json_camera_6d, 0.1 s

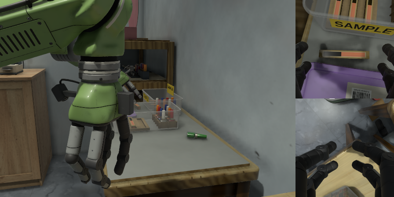R -74 117 375, -2 97 23, 38 -21 90, 24, tips 18 -20 147, 18 20 147, -18 20 146, -18 -20 146. L -74 -12 1195, 53 75 39, 35 22 -91, 118, tips 18 67 146, 18 -66 146, -18 -67 146, -18 67 147. Base. Camera 337, 1 -97 -23
{"right": {"position": [-0.074, 0.117, 0.375], "rotation": [-0.923, -0.107, 0.369, 0.383, -0.210, 0.899], "gripper": 0.024, "thumb": [0.018, -0.020, 0.147], "index": [0.018, 0.020, 0.147], "middle": [-0.018, 0.020, 0.146], "ring": [-0.018, -0.020, 0.146]}, "left": {"position": [-0.074, -0.012, 1.195], "rotation": [0.767, -0.625, 0.145, 0.355, 0.225, -0.908], "gripper": 0.118, "thumb": [0.018, 0.067, 0.146], "index": [0.018, -0.066, 0.146], "middle": [-0.018, -0.067, 0.146], "ring": [-0.018, 0.067, 0.147]}, "base": [0.000, 0.000, 0.000]}

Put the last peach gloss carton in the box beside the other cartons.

{"right": {"position": [-0.074, 0.117, 0.375], "rotation": [-0.923, -0.108, 0.368, 0.383, -0.210, 0.899], "gripper": 0.024, "thumb": [0.018, -0.020, 0.147], "index": [0.018, 0.020, 0.147], "middle": [-0.018, 0.020, 0.146], "ring": [-0.018, -0.020, 0.146]}, "left": {"position": [-0.072, -0.008, 1.197], "rotation": [0.767, -0.625, 0.145, 0.355, 0.225, -0.908], "gripper": 0.118, "thumb": [0.018, 0.067, 0.146], "index": [0.018, -0.066, 0.146], "middle": [-0.018, -0.067, 0.146], "ring": [-0.018, 0.067, 0.147]}, "base": [0.000, 0.000, 0.000]}
